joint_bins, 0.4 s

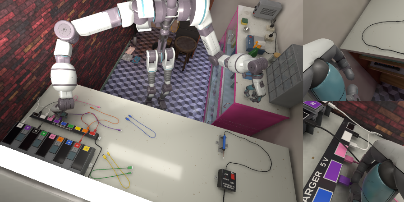R joints 78 82 -108 75 61 -72 136, 405 -896 11, 8 -5 -100, -60 -80 -1, 0, tips 24 46 133, 28 66 136, 9 54 93. L joints 24 31 10 113 20 -97 18, 621 482 202, 0 1 -100, -94 -34 -1, 2, tips 24 -42 133, 27 -75 135, 9 -54 93. Torso joints 568. Base. Camera 1010 -382 1102, -48 15 -86, 22 97 5

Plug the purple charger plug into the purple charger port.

128 128 129 128 128 127 128 0 128 131 126 128 124 126 128 128 127 128 128 128 128 128 128 128 5 128 128 128 128 128 128 128 128 128 128 128 128 128
